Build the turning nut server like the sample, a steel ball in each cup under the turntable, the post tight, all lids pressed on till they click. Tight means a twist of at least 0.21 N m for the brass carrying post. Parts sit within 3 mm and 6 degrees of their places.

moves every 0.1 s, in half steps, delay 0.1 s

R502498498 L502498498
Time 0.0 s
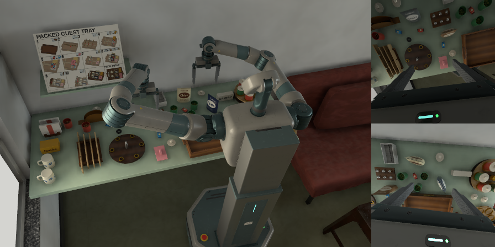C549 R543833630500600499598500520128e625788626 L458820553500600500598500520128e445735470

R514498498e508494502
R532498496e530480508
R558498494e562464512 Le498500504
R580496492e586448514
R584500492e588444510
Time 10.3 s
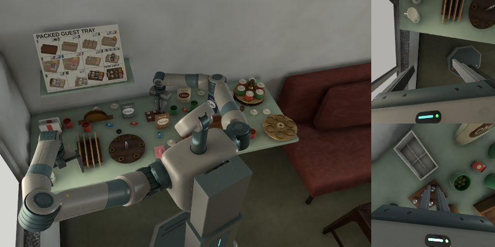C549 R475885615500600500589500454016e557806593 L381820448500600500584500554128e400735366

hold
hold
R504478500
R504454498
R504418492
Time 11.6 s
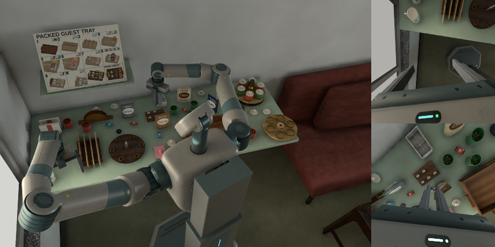C549 R473853594499600501589501454016e559789595 L381820448500600500584500554128e399736366

R435496380
R419506390
R407516403
R398526417
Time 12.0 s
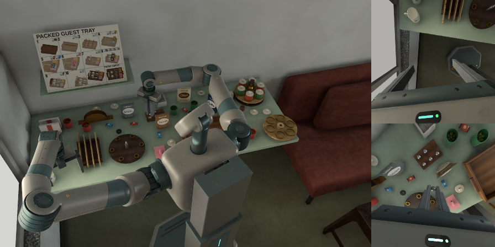C549 R461853575500600500589500454016e547788592 L381820448500600500584500554128e399736366

R394538431
R398558445
R408578459
R434592474
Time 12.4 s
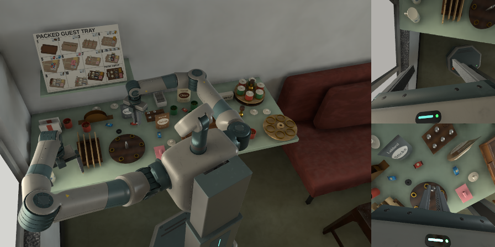C549 R443860564501600500589499454016e527792586 L381820448500600500584500554128e399735366

R458594486
R482574496
R494550500
R500524500
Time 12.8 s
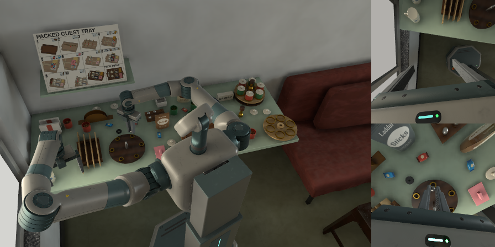C549 R436875561500600500589500454016e518801580 L381820448500600500584500554128e400735366

R502510500
R504504500
hold
hold
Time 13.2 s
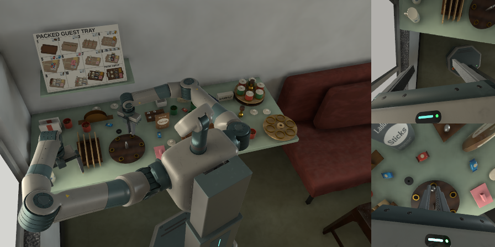C549 R435878561500600500589500454016e518803580 L381820448500600500584500554128e400735366

hold
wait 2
R502512498
R504524496
R504532496
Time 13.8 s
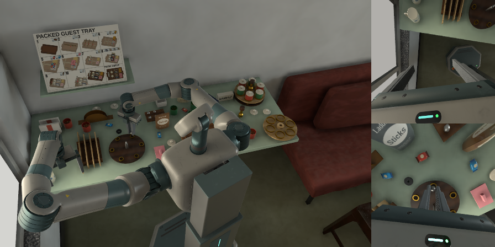C549 R435879561500600500589500454016e518804580 L381820448500600500584500554128e400735366

R502528498
R502518500
R502510500
hold
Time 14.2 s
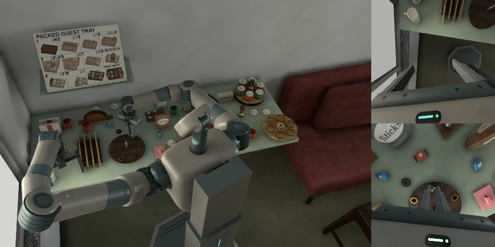C549 R436883561500600500589500454016e518806579 L381820448500600500584500554128e399735366

R502500500500500500515
R502500500500500500511
hold
hold
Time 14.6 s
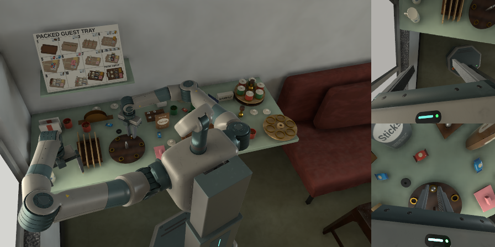C549 R435884561500600500589500454027e518807579 L381820448500600500584500554128e400735366

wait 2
R504476498
R506452498
R516418500
R532396502
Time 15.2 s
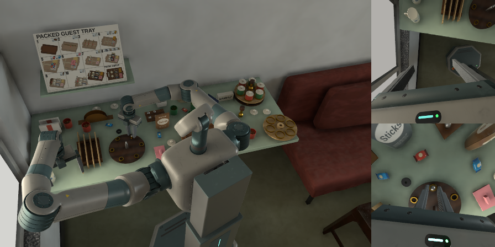C549 R436881561500600500589500454027e519805580 L381820448500600500584500554128e400735366

R558390506
R582398510
R606418517
R620436525498500498503
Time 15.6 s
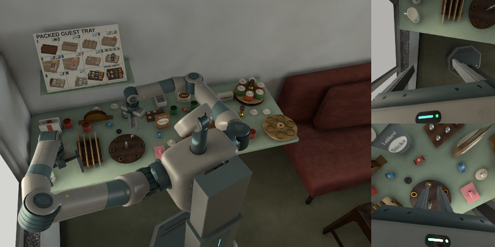C549 R443864562499600500589501454027e526795585 L381820448500600500584500554128e399736366

R624452541
R620468557e616480539
R602478581e610484529
R583486604
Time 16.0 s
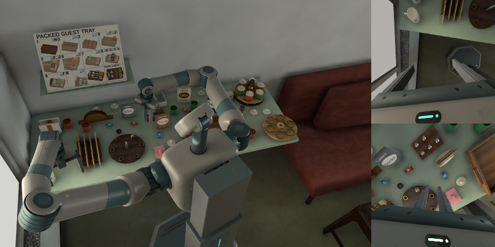C549 R465855569499600500589501454027e549790593 L381820448500600500584500554128e399735366

R551496620
R523504630
R495516632
R477528628502500500500
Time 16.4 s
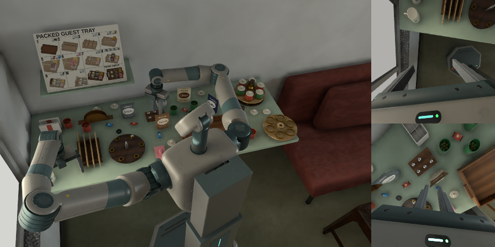C549 R473854586500600499589500454030e558789595 L381820448500600500584500554128e399735366

R465550616
R463570598
R470588570
R482594544
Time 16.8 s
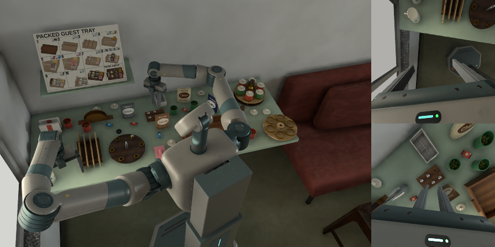C549 R468863608500600499589499454030e550795593 L381820448500600500584500554128e399735366

R492576520
R498552508
R500526500
R500512500
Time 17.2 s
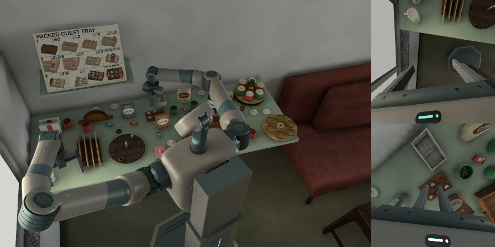C549 R466875612500600499589499454030e549800592 L381820448500600500584500554128e399735366

hold
hold
hold
hold
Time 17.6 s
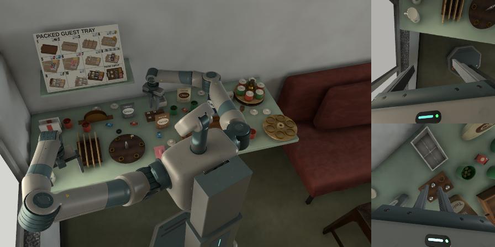C549 R466876612500600500589500454030e548801592 L381820448500600500584500554128e399735366

R502516498
R502534498
R502546500
R502544500
R502532500
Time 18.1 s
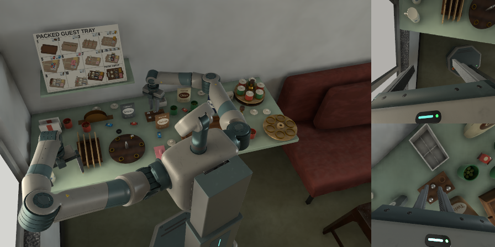C549 R466881612500600500589500454030e548804592 L381820448500600500584500554128e399735366

R502518498
hold
R502500500
hold
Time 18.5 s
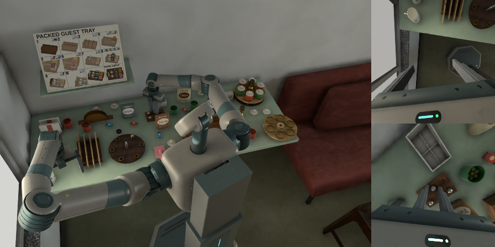C549 R465885612500600500589500454030e547806591 L381820448500600500584500554128e399735366

R502500500500500500483
hold
hold
hold
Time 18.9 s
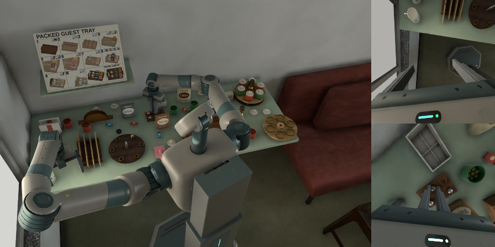C549 R465885612500600500589500454017e547806591 L381820448500600500584500554128e399735366

R504498500500500500495
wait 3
R502476498
R502452496
R506416490
R512392482
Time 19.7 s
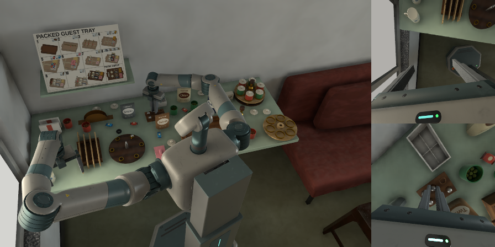C549 R465883612500600500589500454016e548804592 L381820448500600500584500554128e399735366

R520378466
R526380446
R532398422
R533418400e532456508
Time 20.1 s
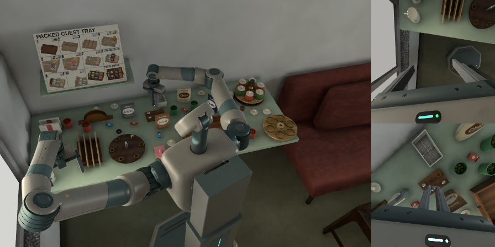C549 R468862606499600501589501454016e554793594 L381820448500600500584500554128e399735366

R529444382e524468504
R521464368e510480502
R507484362e486494498
R489498360e462502492
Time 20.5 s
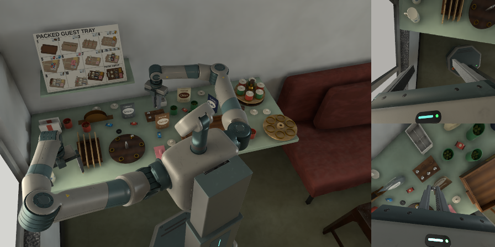C549 R472853589500600501589501454016e557788594 L381820448500600500584500554128e399736366

R469510364e434504486
R455518370
R439526378
R431538388
